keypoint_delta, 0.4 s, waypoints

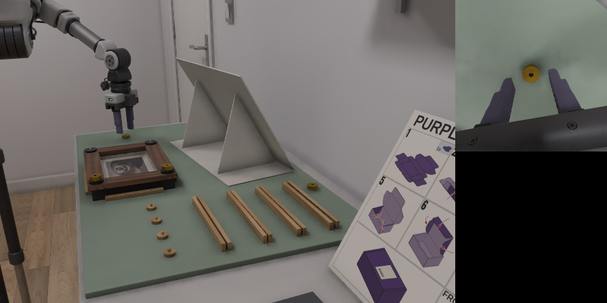R -353 406 1483, 0 100 0, 46 0 89, 46. Base. Camera 456, -1 32 95, 100 4 0

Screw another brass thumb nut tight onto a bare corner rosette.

R500523500499500500499500500 B500500500
